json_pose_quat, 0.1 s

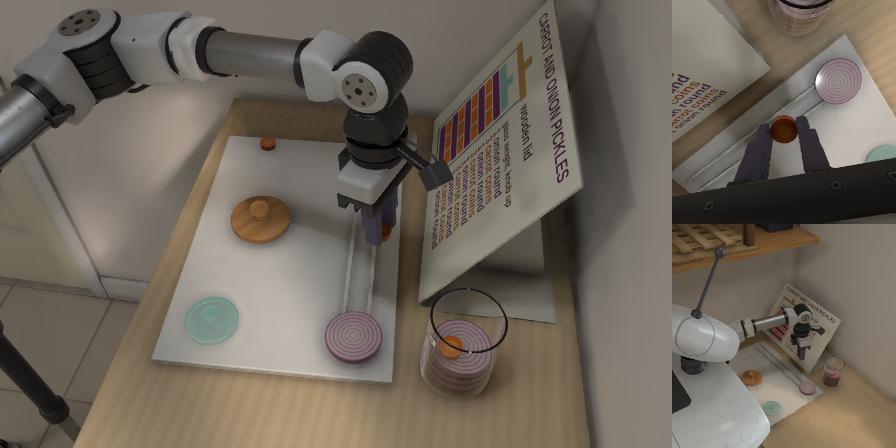R 742 245 147, 9 -4 -100, -39 -92 0, 27. Base. Camera 765 -260 717, -11 66 -75, 99 15 -1
{"arm": {"position": [0.742, 0.245, 0.147], "rotation": [0.009, 0.979, -0.196, 0.046], "gripper": 0.027}, "base": [0.000, 0.000, 0.000]}

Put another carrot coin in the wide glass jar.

{"arm": {"position": [0.788, 0.204, 0.155], "rotation": [0.010, 0.979, -0.196, 0.058], "gripper": 0.018}}
